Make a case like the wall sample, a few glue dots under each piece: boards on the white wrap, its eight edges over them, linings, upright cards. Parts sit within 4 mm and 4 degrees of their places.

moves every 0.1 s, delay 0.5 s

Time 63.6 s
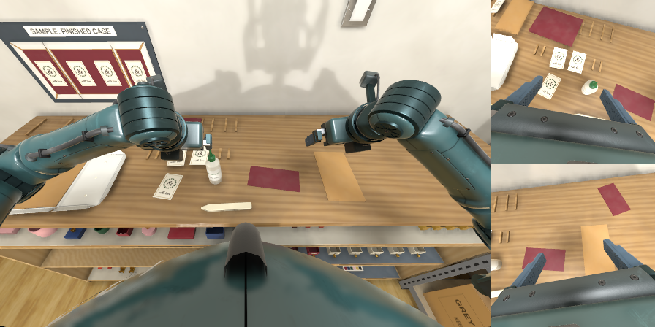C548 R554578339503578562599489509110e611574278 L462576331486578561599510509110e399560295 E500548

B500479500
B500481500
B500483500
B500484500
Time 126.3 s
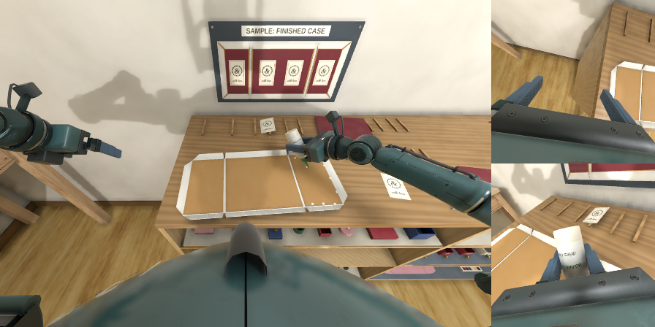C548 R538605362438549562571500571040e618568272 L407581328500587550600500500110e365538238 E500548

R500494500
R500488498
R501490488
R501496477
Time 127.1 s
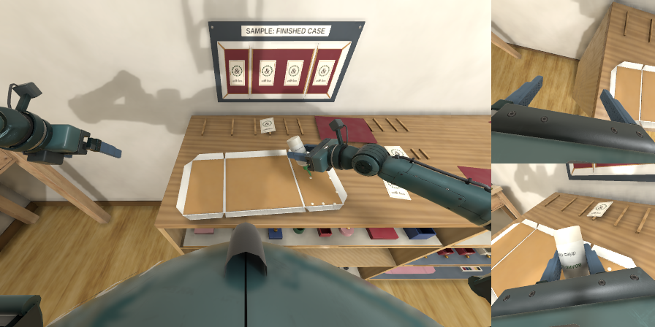C548 R538606355438549562571500571040e622568265 L407581328500587550600500500110e365537238 E500548

R499509500
R500502500
R501494500
R498488500
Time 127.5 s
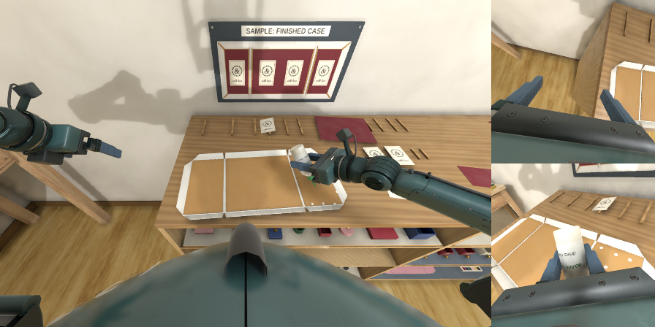C548 R539606345438549562571500571040e625567259 L407581328500587550600500500110e365538238 E500548

R484490499
R469496497
R463499496
R463499496e480524514
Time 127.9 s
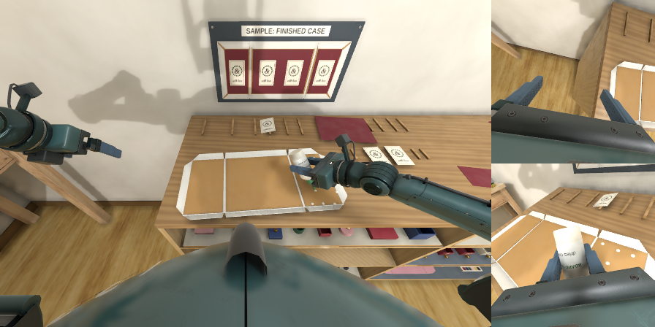C548 R539608344438549562571500571040e625567258 L407581328500587550600500500110e365538238 E500548

R463500496e478523515
R466501497500499500500e477522513
R479507498
R493511499
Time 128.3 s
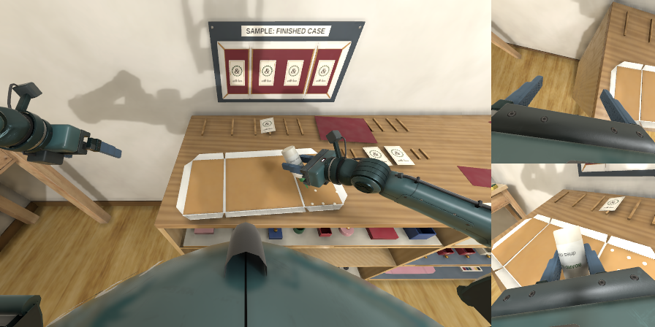C548 R530605344438549562571500571040e622572260 L407581328500587550600500500110e365538238 E500548

R500509499
R500502500
R500493500
R500488502
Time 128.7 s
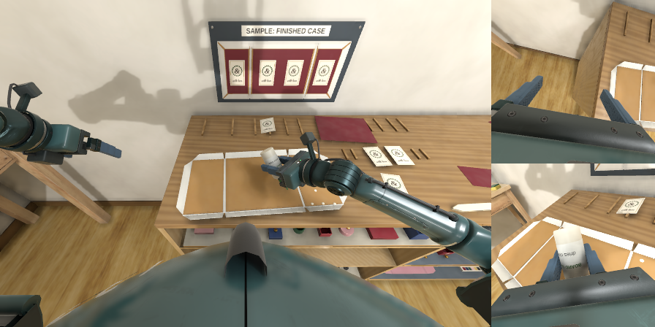C548 R515606342438549562570500571040e611584267 L407581328500587550600500500110e365538238 E500548

R499490516
R498496531
R497499538
R498499538
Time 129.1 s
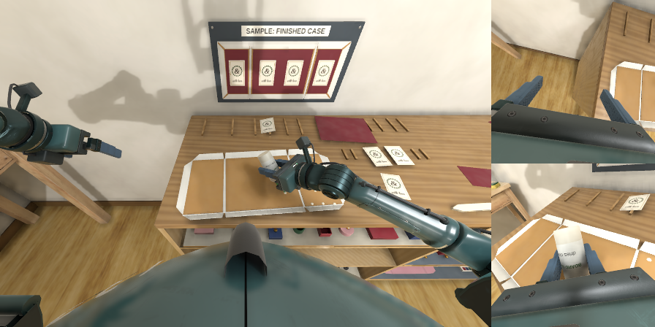C548 R515608342438549561570500571040e611584266 L407581328500587550600500500110e365538238 E500548

R498499538
R498500535
R499506522500501500500
R500511507
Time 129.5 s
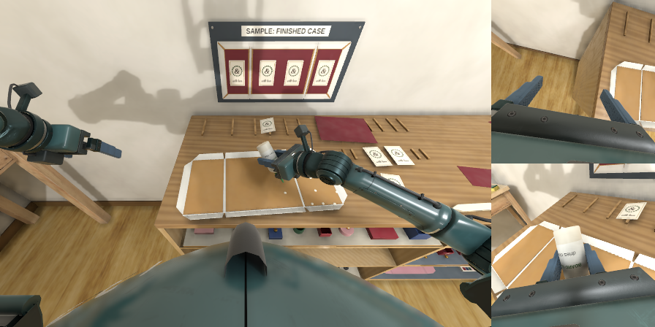C548 R514605351438549561570500571040e609583271 L407581328500587550600500500110e365538238 E500548

R501509500
R500502499
R500494500
R499488503
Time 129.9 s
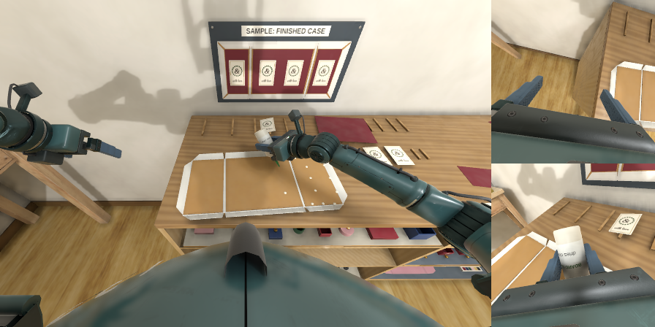C548 R513606366438549561570500571040e603580281 L407581328500587550600500500110e365538238 E500548

R499490522
R497497539
R498505530
R500511510
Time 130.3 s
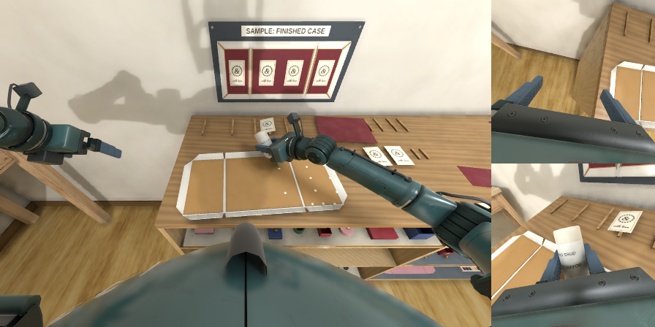C548 R513608367438549562571500571040e602581282 L407581328500587550600500500110e365538238 E500548

R501509500
R500503499
R500494500
R500488500
